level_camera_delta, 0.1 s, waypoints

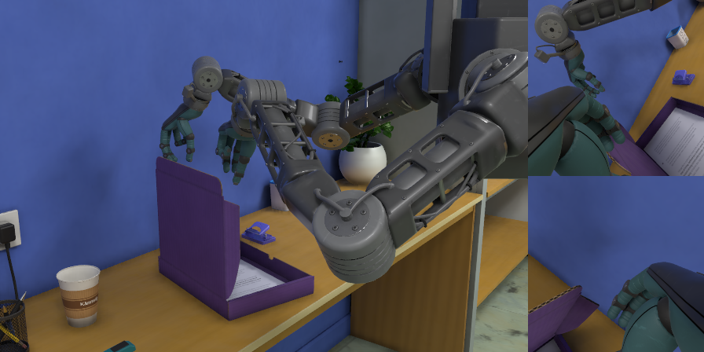R -213 320 1509, 11 99 -11, -85 15 50, 38, tips 15 20 124, 24 73 125, 6 73 125, -10 40 66. L -63 290 1213, -22 96 18, 27 24 -93, 36, tips 15 -21 124, 24 -72 125, 6 -72 125, -10 -40 66. Base. Camera 1374, 0 24 97, 100 1 0

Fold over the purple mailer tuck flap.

R524512497500488501501t500500500i500500500m500500500r500500500 L497490502500509508501t500500500i500500500m500500500r500500500 B500500500
